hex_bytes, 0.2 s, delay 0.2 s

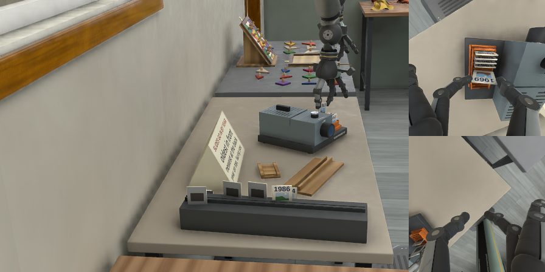R 486 511 2256, 0 100 0, 83 0 56, 27, tips 0 -23 145, 23 99 132, 0 21 147, -23 103 129. L 385 587 1915, -7 99 -8, -66 -10 -75, 43, tips 0 46 145, 23 -103 128, 0 -16 146, -23 -103 128. Base. Camera 702, -2 34 94, 100 6 0

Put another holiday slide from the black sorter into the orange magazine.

800800800800800800C9080080080080080080080080080080080080081980084C7EF7F57FFC61800800800800800800800800800800800800800800800
